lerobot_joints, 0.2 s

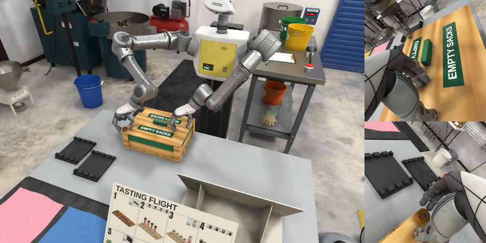R joints 85 61 -101 107 62 -88 137, 672 -337 130, 0 0 -100, 39 -92 0, 41, tips 14 22 134, 26 80 135, 7 79 135, -11 44 71. L joints 113 31 -133 104 -21 -5 141, 547 -73 129, 1 -1 -100, -44 90 -1, 50, tips 13 -17 134, 25 -83 135, 7 -83 135, -11 -84 131. Torso joints 716. Base. Camera 1509 256 918, -76 -25 -60, -33 94 2
{"right_j1.pos": 85.3, "right_j2.pos": 60.7, "right_j3.pos": -101.1, "right_j4.pos": 107.5, "right_j5.pos": 62.5, "right_j6.pos": -87.6, "right_j7.pos": 136.7, "right_grip.pos": 40, "right_thumb_x.pos": 13.9, "right_thumb_y.pos": 22.1, "right_thumb_z.pos": 134.1, "right_index_x.pos": 25.5, "right_index_y.pos": 79.6, "right_index_z.pos": 135.3, "right_middle_x.pos": 7.1, "right_middle_y.pos": 79.3, "right_middle_z.pos": 135.5, "right_ring_x.pos": -10.7, "right_ring_y.pos": 43.6, "right_ring_z.pos": 71.3, "left_j1.pos": 113.3, "left_j2.pos": 30.8, "left_j3.pos": -133.5, "left_j4.pos": 104.4, "left_j5.pos": -21.3, "left_j6.pos": -5.4, "left_j7.pos": 141.1, "left_grip.pos": 49, "left_thumb_x.pos": 13.0, "left_thumb_y.pos": -16.7, "left_thumb_z.pos": 133.9, "left_index_x.pos": 25.3, "left_index_y.pos": -83.3, "left_index_z.pos": 135.2, "left_middle_x.pos": 6.7, "left_middle_y.pos": -83.2, "left_middle_z.pos": 135.1, "left_ring_x.pos": -11.2, "left_ring_y.pos": -84.5, "left_ring_z.pos": 131.1, "t1.pos": 715.6, "forward.pos": 0.0, "left.pos": 0.0, "turn_left.pos": 0.0}

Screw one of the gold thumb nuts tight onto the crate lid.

{"right_j1.pos": 85.3, "right_j2.pos": 60.7, "right_j3.pos": -101.1, "right_j4.pos": 107.4, "right_j5.pos": 62.5, "right_j6.pos": -87.6, "right_j7.pos": 136.7, "right_grip.pos": 22, "right_thumb_x.pos": 15.9, "right_thumb_y.pos": 33.1, "right_thumb_z.pos": 134.1, "right_index_x.pos": 25.5, "right_index_y.pos": 69.6, "right_index_z.pos": 135.3, "right_middle_x.pos": 7.1, "right_middle_y.pos": 68.3, "right_middle_z.pos": 135.5, "right_ring_x.pos": -10.7, "right_ring_y.pos": 44.3, "right_ring_z.pos": 71.3, "left_j1.pos": 112.6, "left_j2.pos": 30.9, "left_j3.pos": -133.2, "left_j4.pos": 104.4, "left_j5.pos": -21.7, "left_j6.pos": -5.9, "left_j7.pos": 140.9, "left_grip.pos": 34, "left_thumb_x.pos": 14.0, "left_thumb_y.pos": -21.7, "left_thumb_z.pos": 134.9, "left_index_x.pos": 25.3, "left_index_y.pos": -83.4, "left_index_z.pos": 135.2, "left_middle_x.pos": 6.7, "left_middle_y.pos": -83.4, "left_middle_z.pos": 135.3, "left_ring_x.pos": -11.3, "left_ring_y.pos": -83.6, "left_ring_z.pos": 131.5, "t1.pos": 715.3, "forward.pos": 0.1, "left.pos": -0.1, "turn_left.pos": 0.0}
